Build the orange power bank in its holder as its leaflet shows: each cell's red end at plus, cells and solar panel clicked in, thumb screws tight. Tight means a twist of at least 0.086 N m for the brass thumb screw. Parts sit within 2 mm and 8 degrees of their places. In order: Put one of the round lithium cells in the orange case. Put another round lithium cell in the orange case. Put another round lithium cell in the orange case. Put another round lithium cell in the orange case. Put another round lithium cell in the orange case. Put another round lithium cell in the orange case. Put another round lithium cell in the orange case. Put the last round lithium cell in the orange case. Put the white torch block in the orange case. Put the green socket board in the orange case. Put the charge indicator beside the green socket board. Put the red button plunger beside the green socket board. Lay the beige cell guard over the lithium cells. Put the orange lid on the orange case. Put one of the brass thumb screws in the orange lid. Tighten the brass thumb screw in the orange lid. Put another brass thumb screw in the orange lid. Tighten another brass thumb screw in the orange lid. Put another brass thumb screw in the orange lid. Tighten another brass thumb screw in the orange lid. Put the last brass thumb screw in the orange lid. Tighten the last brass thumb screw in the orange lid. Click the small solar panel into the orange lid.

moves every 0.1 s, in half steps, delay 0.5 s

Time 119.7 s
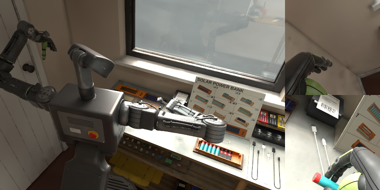C539 R558734474490599498575509566012t514532624i524559626m507560625r490543556l478542551e571657392 L355655543500600499477499403096t515512623i521394624m504394625r487393622l472396602e316654473

R608500421499560507500
R608500418501562507500
R602502421503560506500e494502492
R593508428501554504500e500510497
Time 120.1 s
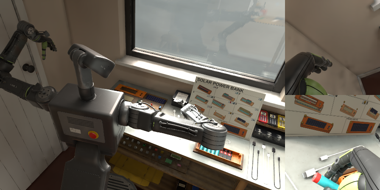C539 R582734457485599503596514525012t515532624i524560626m507560625r490543556l478542551e565651380 L355655543500600499477499403096t515512623i521394624m504394625r487393622l472396602e316654473

R574516444500542503500
R551524463500528503500
R525522480500516500500
R508510494
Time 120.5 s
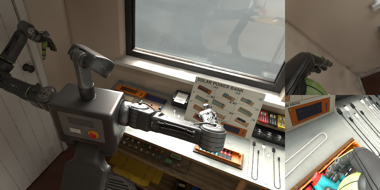C539 R605734440482598511596519481012t515532624i524560626m507560625r490543556l478542551e563649376 L355655543500600499477499403096t515512623i521394624m504394625r487393622l472396602e316655473

hold
hold
hold
hold
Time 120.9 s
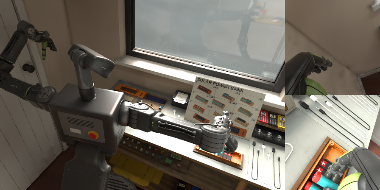C539 R617739431484597516589522459012t515532624i524560626m507560625r490543556l478542551e564651378 L355655543500600499477499403096t515512623i521394624m504394625r487393622l472396602e316655473

hold
R497500503
hold
hold
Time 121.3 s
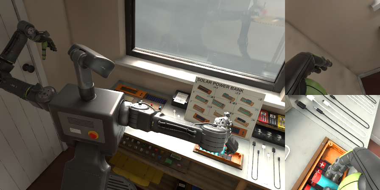C539 R617739431484597516589521459012t515532624i524560626m507560625r490543556l478542551e564651378 L355655543500600499477499403096t515512623i521394624m504394625r487393622l472396602e316655473

hold
R499506501503502500500
R496514501506504500500
R497516500
R499516499501500499500
R499510499
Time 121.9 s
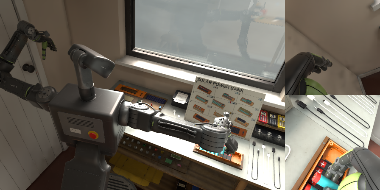C539 R617740431484597516589521459012t515532624i524560626m507560625r490543556l478542551e565651378 L355655543500600499477499403096t515512623i521394624m504394625r487393622l472396602e316655473

R497506500
R499504499t501513496
R500506500499500501500
R500504503490500504500
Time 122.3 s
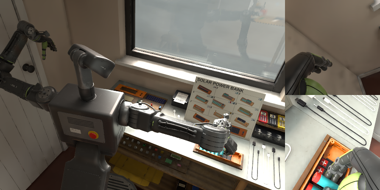C539 R616743431485597519588522458012t515532624i524560626m507560625r490543556l478542551e565651379 L355655543500600499477499403096t515512623i521394624m504394625r487393622l472396602e316655473

R501502504485500507500
R500500503489500506500
hold
R499498501
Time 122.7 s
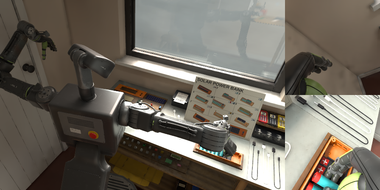C539 R616744431485597519588522458012t515532624i524560626m507560625r490543556l478542551e565652380 L355655543500600499477499403096t515512623i521394624m504394625r487393622l472396602e316655473

hold
Rt501509497i499495498m499496498
Rt500503499i500498499m500499499
Rt500499500i500501500m500501500
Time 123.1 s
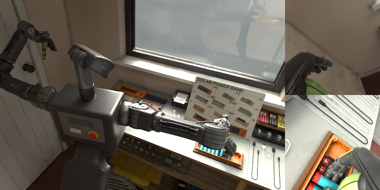C539 R616745432481598511587522456012t515532624i524560626m507560625r490543556l478542551e567653383 L355655543500600499477499403096t515512623i521394624m504394625r487393622l472396602e316655473

Rt500497500i500503500m500503500
Rt500496500i500504500m500504500
Rt500496500
Rt500498500i500504500r500499501l500499501
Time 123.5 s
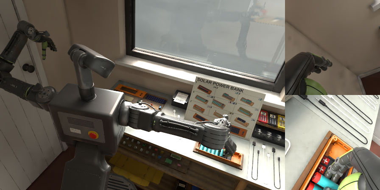C539 R616745432481598511587522456013t515532624i524560626m506561625r490543556l478542551e567653383 L355655543500600499477499403096t515512623i521394624m504394625r487393622l472396602e316655473

Ri500502500r500499502
Rr500498506l501498505
Rr500499504l501499504
R500496500r500498506l501498504
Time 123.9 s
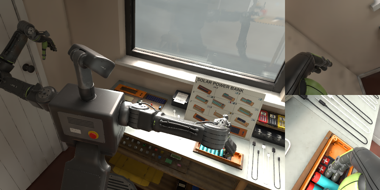C539 R616745432481598511587522456021t515529624i524564626m507565625r490543556l478542551e567653383 L355655543500600499477499403096t515512623i521394624m504394625r487393622l472396602e316655473

R500482500496500496500i500499500r500499505l500500504
R497470503493500490500l500500504
R486472509491498489500
R475484514493498490500r500500501
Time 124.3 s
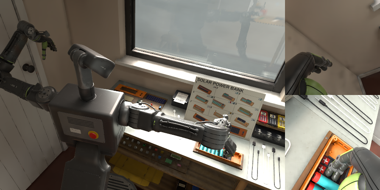C539 R616745432481598511587522456023t515528624i524566626m507565625r490541561l479540555e567653383 L355655543500600499477499403096t515512623i521394624m504394625r487393622l472396602e316655473

R478496514493500490500
R486506509493500493500
R494514503496500496500
R497520500
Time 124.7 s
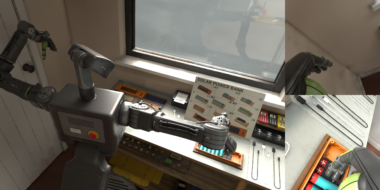C539 R615741432487599507589515456022t515528624i524565626m507565625r490540565l478539559e567652382 L355655543500600499477499403096t515512623i521394624m504394625r487393622l472396602e316655473

R497524500
R497526500i500501500
R499520501
R496514501i500503501
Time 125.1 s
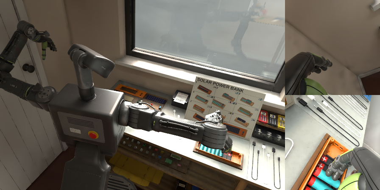C539 R612742434493600503589508456022t515528624i524565626m507565625r490540566l478539559e567653384 L355655543500600499477499403096t515512623i521394624m504394625r487393622l472396602e316655473

R496494501i500504501m500502501
R497474500i500504501
R503472500
R500486500i500499500
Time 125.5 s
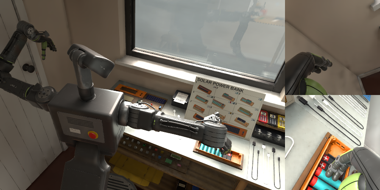C539 R613744434494600503589506455020t515528624i524563625m507564625r490540566l478539559e568653385 L354655543500600499477499403096t515512623i521394624m504394625r487393622l472396602e316655473

hold
hold
R490478510500492500500
R473462522499480499500
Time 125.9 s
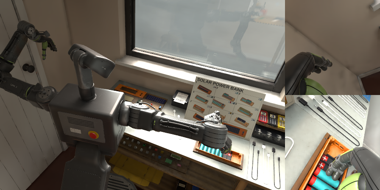C539 R612740434493600503589508456023t515528624i524567626m507566625r490540566l478539559e567652383 L355655543500600499477499403096t515512623i521394624m504394625r487393622l472396602e316655473

R445468542500462497500e490494482
R420484562500444497500e494500489
R405492575499432496500
R399496577500428494500
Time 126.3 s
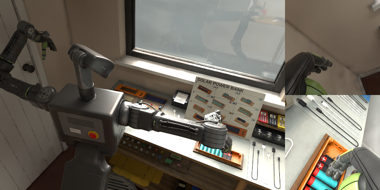C539 R611739435492600503590508458023t515528624i524565626m507566625r490540566l478539559e567652383 L355655543500600499477499403096t515512623i521394624m504394625r487393622l472396602e316655473

R396500580501426496500
R396500580501426496500
R393500580503426497500
R395498579506426497500
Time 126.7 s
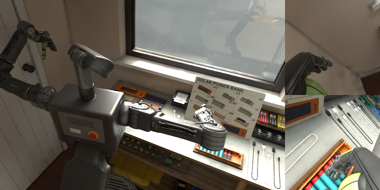C539 R596734447495600499600505495023t515528624i524565626m507566625r490540566l478539560e566651380 L355655543500600499477499403096t515512623i521394624m504394625r487393622l472396602e316655473

R398498579506426497500
R399498577504428499500
R399498577504426499500
R398498576506426497500
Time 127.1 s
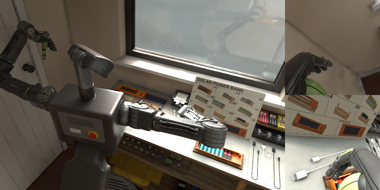C539 R573734464499600498587502549023t515528624i524565626m507566625r490540566l478539559e568653386 L355655543500600499477499403096t515512623i521394624m504394625r487393622l472396602e316655473

R398498576507428499500
R400498576507428501500
R402498577507428501500
R402498577507428501500e501538593
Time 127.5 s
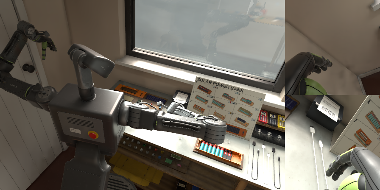C539 R551734481502600501548499588023t515528624i524565626m507566625r490540566l478539560e572659396 L355655543500600499477499403096t515512623i521394624m504394625r487393622l472396602e316655473

R400496576507426501500e495530602
R400496579507426501500e487528610
R399498577506426503500e476520622
R403498576504428504500e465518622
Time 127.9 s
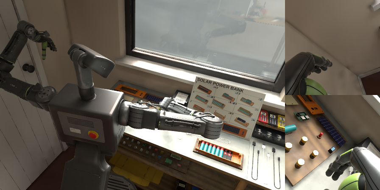C539 R528734498500600505494495600023t515528624i524565626m507566625r490540566l478539559e574670412 L355655543500600499477499403096t515512623i521394624m504394625r487393622l472396602e316655473

R410502572504432504500e455522615
R420506565504440504500e447526602
R441514546504456501500e453522577
R464520526504474501500
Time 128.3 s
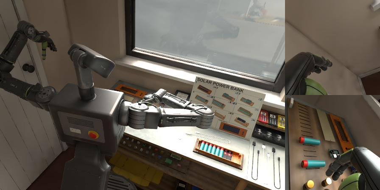C539 R505734515495600507442491581023t515528624i524565626m507566625r490540566l478539560e571676437 L355655544500600499477499403096t515512623i521394624m504394625r487393622l472396602e316655473

R486516509501488501500
R497506500501496501500
hold
hold
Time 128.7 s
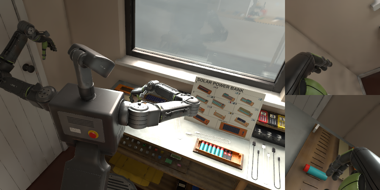C539 R487736529490599505413488548023t515528624i524565626m507566625r490540566l479539560e560680459 L354655544500600499477499403096t515512623i521394624m504394625r487393622l472396602e316655473

hold
hold
R504498496
R506498494
